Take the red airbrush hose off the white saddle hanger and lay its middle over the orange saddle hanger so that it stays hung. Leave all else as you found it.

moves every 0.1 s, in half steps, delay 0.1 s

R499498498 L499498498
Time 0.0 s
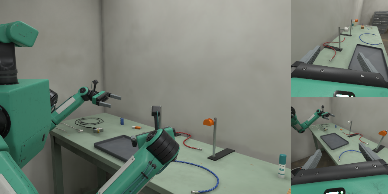C510 R505572471489516598597479515110e442623399 L459579639590517460458520412110e342623625

R499494498 L499494498
R496484498e500486500 L498482497e501486502
R496470498e498470501 L498468497e500470500
R498458497e500460500 L496456498e500458500
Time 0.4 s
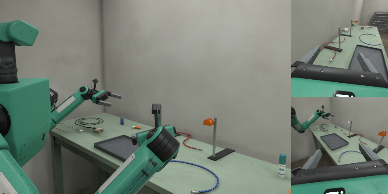C510 R505569471489517598597479515110e442619399 L460575639590517460458520412110e342619625

R498450497e504454502 L496448498e501454504
R499446498e506454501 L499446498e502454506
R497454500e503456500 L499454498e502458503
R497460500e500460500 L499458498e500460500
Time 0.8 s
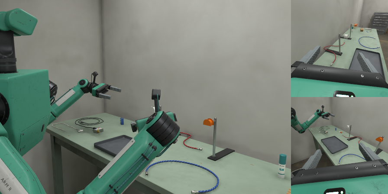C510 R505557471488517598597479515110e443609399 L459564639590517460458520412110e342609626

R498460497e500460500 L498458497e500460500
R498460497e500460500 L498460497e500460500
R498458497e501460502 L497458500e501460502
R499458498e501460502 L497458500e501460502
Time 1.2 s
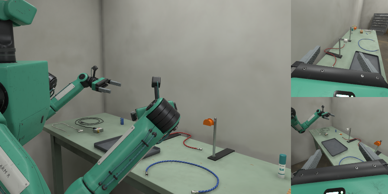C510 R505548471489517598597479515110e443600399 L459555640590517460458520412110e342601625

R499458498e501460502 L498458497e501460502
R496460498e500460500 L498458497e500460500
R496466498e497464500 L498464497e500462497
R498478497e494472502 L499478498e499472493
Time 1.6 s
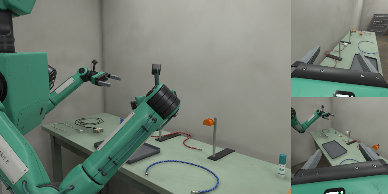C510 R505540471489517598597479515110e443592399 L459547639590517460458520412110e342592625

Re497488502 L497490500
hold
hold
hold
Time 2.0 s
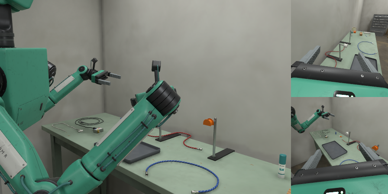C510 R505540471489517598597479515110e442590400 L459547640590517460458520412110e342590625

L498496497
L498496497508502497500
L498498497532506485500
L499498498557510475500
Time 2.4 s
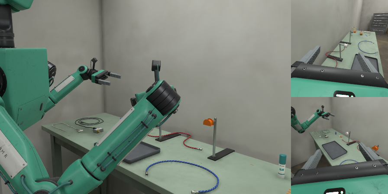C510 R505540471489517598597479515110e442590400 L459547639590516460457537418110e343592624

L498498497576514468500
L498498497590516462500
L498496497593518460500
L499496498593518460500
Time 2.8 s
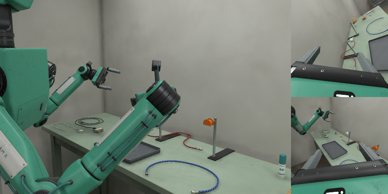C510 R505540471489517598597479515110e442590400 L459547639590516460467585459110e350597621

L499498498593516460500
L498498497592516461500
L498496497584516464500
L505496493571514470495
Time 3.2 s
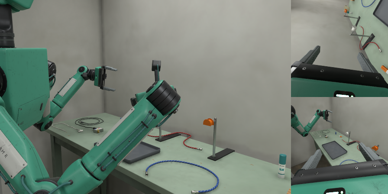C510 R505540471489517598597479515110e442590399 L460547639590516460498594534110e356602619

L527496486543512484500
L551492475522512496494
L574490468517518499500
L584490464519522498495e552460556
